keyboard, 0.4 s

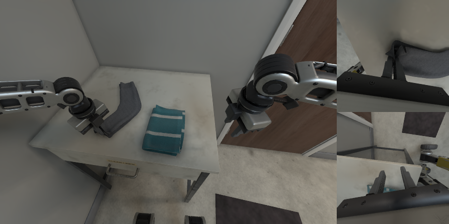R 202 351 245, 2 99 13, 17 13 -98, 40. L -260 442 291, 3 100 6, 53 -7 85, 6. Base. Head 3 49. Camera 587, 0 75 66, 100 0 0

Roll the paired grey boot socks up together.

L> r9 s2 x6
